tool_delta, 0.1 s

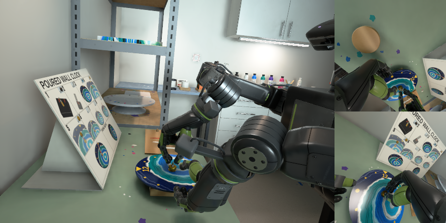R 41 265 561, 0 100 1, -97 0 26, 6, tips 16 37 124, 23 58 125, 6 58 126, -10 40 66, -21 39 59. L 56 254 442, -32 25 91, 8 -95 29, 35, tips 15 -23 124, 21 -72 125, 4 -74 126, -12 -76 122, -27 -80 110. Base. Camera 1181, 2 24 97, 100 -9 0

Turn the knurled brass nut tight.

R500500502500500443503t499499500i500500500m500501500r500500500l500500500 L500500500500500500499t500500500i500500500m500500500r500500500l500500500 B500500500
